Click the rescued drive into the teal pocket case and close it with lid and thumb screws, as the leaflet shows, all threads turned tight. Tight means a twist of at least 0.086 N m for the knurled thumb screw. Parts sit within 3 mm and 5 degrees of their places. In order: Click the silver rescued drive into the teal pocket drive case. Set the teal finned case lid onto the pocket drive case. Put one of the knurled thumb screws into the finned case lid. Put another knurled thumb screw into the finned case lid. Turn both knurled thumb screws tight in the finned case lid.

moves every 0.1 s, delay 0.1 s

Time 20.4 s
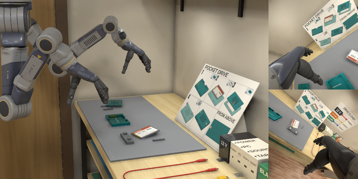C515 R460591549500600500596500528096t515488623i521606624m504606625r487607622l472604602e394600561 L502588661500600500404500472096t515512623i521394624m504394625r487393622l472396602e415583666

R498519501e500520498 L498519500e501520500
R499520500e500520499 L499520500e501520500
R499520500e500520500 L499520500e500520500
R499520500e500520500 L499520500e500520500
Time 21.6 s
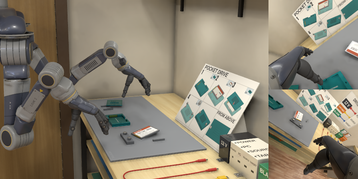C515 R460618549500600500596500528096t515488623i521606624m504606625r487607622l472604602e394627561 L502615661500600500404500472096t515512623i521394624m504394625r487393622l472396602e415610666

R499512501e503518487 L499512500e503517500
R498507500e502511490 L498507500e503510500
hold
hold
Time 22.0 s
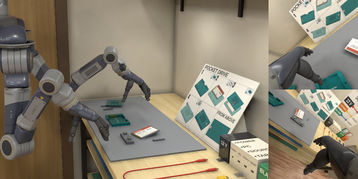C515 R459622549500600500596500528096t515488623i521606624m504606625r487607622l472604602e395632557 L502619661500600500404500472096t515512623i521394624m504394625r487393622l472396602e416615666

hold
L499500501
hold
Rm500499500
Ri498500500m500488501r500494501l500499500
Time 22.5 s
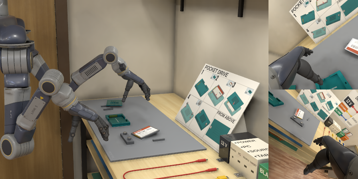C515 R459622549500600500596500528096t515488623i521606624m504606625r487607622l472604602e395632558 L502619661500600500404500472096t515512623i521394624m504394625r487393622l472396602e416615666

Ri496500500m500457488r500467498l502482507
Ri495500500m502442464r502438474l505451500
Rm502455454r502444453l507437475
Ri498500500m502479465r503468451l505455455
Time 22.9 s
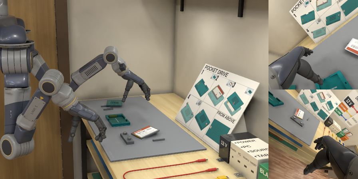C515 R459622549500600500596500528082t515488623i518606624m504564613r487571618l473584609e395632558 L502619661500600500404500472096t515512623i521394624m504394625r487393622l472396602e416615666

Rm501495484r502492471l503483458
Rm500498493r500499490l500499479
Rm500500495l501500496
Rr500501496l501500497
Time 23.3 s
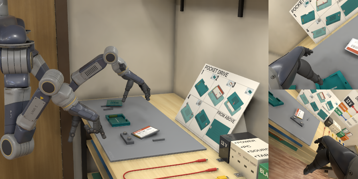C515 R459622549500600500596500528072t515488623i516605624m506544577r490540570l478539562e395632558 L502619661500600500404500472096t515512623i521394624m504394625r487393622l472396602e416615666

Rr500500498l501500498 Li498500500m500512501r500507501l500501500
Rr500500498 Li496500500m500543488r500533498l502518507
Rr500500499l500500499 Li495500500m501559464r502562474l505549500
Lm502545454r502556453l507563475
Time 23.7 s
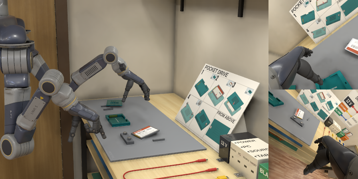C515 R459622549500600500596500528072t515488623i516605624m506544574r490540567l479538560e395632558 L502619661500600500404500472095t515512623i519394624m504410625r487404623l472400604e416615666

Li498500500m502521464r503532451l505546452
Lm501505484l503518460
Lm501502493r500501490l501500479
Lm500500496l501499496
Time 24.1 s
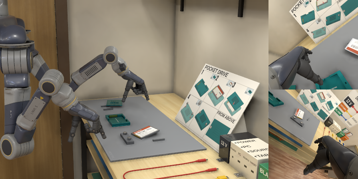C515 R459622549500600500596500528072t515488623i516605624m506544574r490540567l479539559e395632558 L502619661500600500404500472072t515512623i516395624m506456579r490460572l478463566e416615666

R502500504500497500500t500507501i499493501 L495499503t500493501i499507501m500500497r500499496l500499497
R507500510500492499500t500508502i500492502 L488499510t500488501i500511501
R511501516501487499500t500520504i500481504m500500498r500501498l500501499 L479499519t500487501i500512501
R513501520501483499500t500506500i500495500m500499500r500500499l500501500 L470499527t500489498i500513493
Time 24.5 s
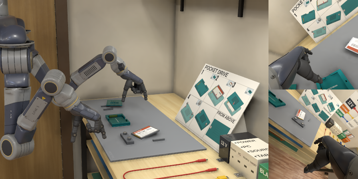C515 R461622551500600500594500534064t515493624i515599625m506544574r490540567l479539559e395632556 L500619663500600500404500472062t515506624i515402625m506456575r490460567l478461560e415616667

R514501521500482498500t500502499 L465499532t500489492i500513487
R514501521501482498500m500500501r500500501l500500501 L463499533t500486483i500512483
R515501521501483498500t500505500i500494500r500501500 L462498534t501485492i500506501m500500499l501500499
R515501521501483498500t500499500i500501500r500500501 L462498534t499500497i500500498m500500499l501500500
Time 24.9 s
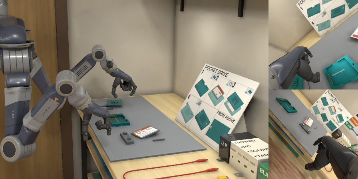C515 R468623560502600501582498557054t515500625i515594625m506543574r490540566l479540559e399631548 L486618676500600500404500472036t516489617i515419613m506456575r490459566l478461560e406622671

R515502521501482498500t500499500 L463498533t500500496i501501497
R515502520500482498500 L463498534t500493496i502511492m500500499r500500498l500500499
R515501520500483498500 L463499534t500502498i500499497m500500501r501500500l501500500
R515501521501483498500 L464499532t500499500i500502499m500500501l500500499
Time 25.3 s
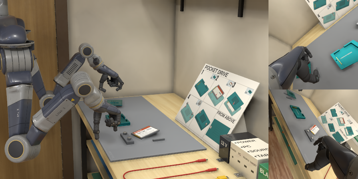C515 R476624571504600502560496580054t515500625i515594625m506544574r490540567l478539560e409627538 L468618693500600500404500472025t516481610i517426609m506456573r490460565l479461559e396627675

R515501521501483498500 L468499528t500504497i499495499r500500501l500500501
R515501520500482498500 L476499521
R515502520500482498500 L485499513
R515502520500483498500 L493499506500500500500
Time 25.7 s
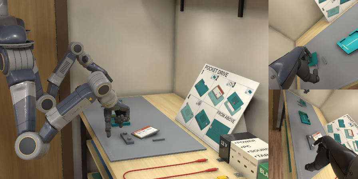C515 R484625580505600503536495593055t515500625i515594625m506544574r490540567l478539560e420622533 L456617704500600500404500472030t516484607i516422608m506456574r490460566l479461560e392628677

R515501521501483497500
R514501521500483497500
R515501520500483498500
R515501520500482498500
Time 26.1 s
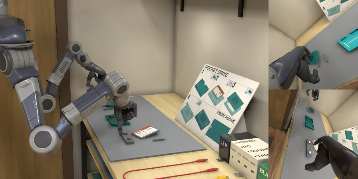C515 R491626589507600505510494599055t515500625i515594625m506544574r490540567l478539560e432616532 L455617705500600500404500472030t516485607i516422608m506456574r490460566l478461560e392628677

R515502520500482497500
R514502520500483497500
R514501520500483497500
R515501520499483497500
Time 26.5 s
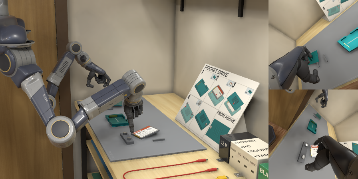C515 R497627597508599506486495599055t515500625i515594625m506544574r490540567l478539560e441610534 L455617705500600500404500472030t516485607i516422608m506456574r490460566l478461560e392628677

R515501521499483498500
R515501521499482498500
R515502520499482497500e525477519
R514504520500483497500e523477521
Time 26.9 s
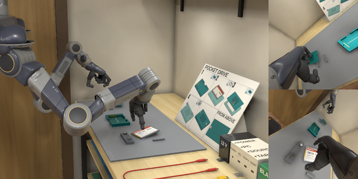C515 R505627606509599507460497591055t515500625i515594625m506544574r490540567l478539560e453602542 L455617705500600500404500472030t516485607i516422608m506456574r490460566l478461560e392628677

R513508518500486497500
R509514512500491498500
R504514506500496499500
R500507502500498499500
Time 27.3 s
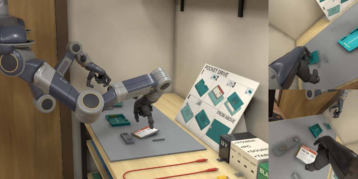C515 R511632614511599509441499581055t515500625i515594625m506544574r490540567l478539560e461594551 L455617705500600500404500472030t516485607i516422608m506456574r490460566l478461560e392628677

hold
hold
R499500499
hold
